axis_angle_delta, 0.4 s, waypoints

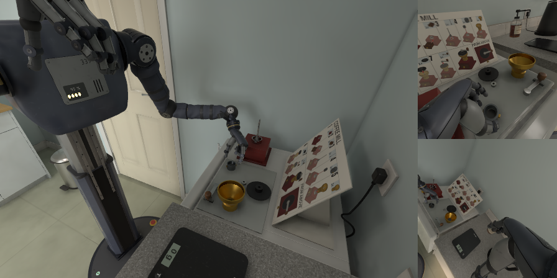R 372 -95 566, 0 0 -100, 82 57 0, 96, tips 15 -12 123, 21 106 124, 4 106 125, -13 107 122, -28 104 102. L 381 410 64, -4 -51 -86, -100 8 0, 39, tips 15 -9 125, 15 -84 126, 6 -44 74, -10 -40 66, -21 -39 60. Base. Camera 714 -215 626, -50 67 -54, 80 60 0

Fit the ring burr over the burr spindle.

right position: 0.0 0.0 0.0
left position: 0.0 -0.1 -3.0; rotation: 0.64 -0.24 0.73 0.1; gripper: 4.0; thumb: 0.0 0.0 0.0; index: 0.0 0.0 0.0; middle: 0.0 0.0 0.0; ring: 0.0 0.0 -0.1; little: 0.0 0.0 0.0
base: 0.0 0.0 0.0
